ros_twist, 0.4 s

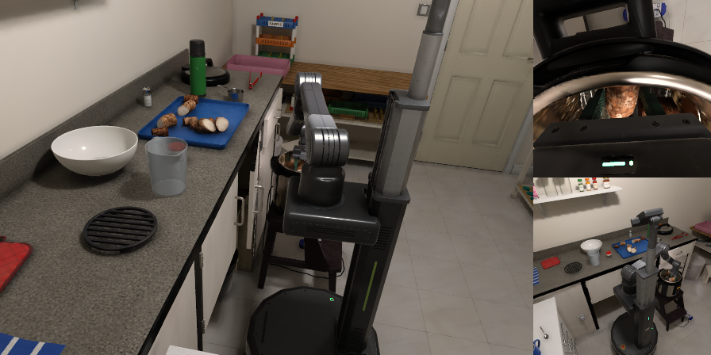R 113 -657 668, 0 0 -100, -100 9 0, 57. Base. Camera 154 1137 1640, 7 -86 -50, -99 -11 6

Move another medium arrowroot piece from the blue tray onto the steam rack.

twist: {linear: {x: 0.000, y: 0.000, z: -0.029}, angular: {x: 0.01, y: 0.00, z: -0.02}}
gripper: {position: 0.069}
cmd_vel: {linear: {x: 0.000, y: 0.000}, angular: {z: 0.000}}
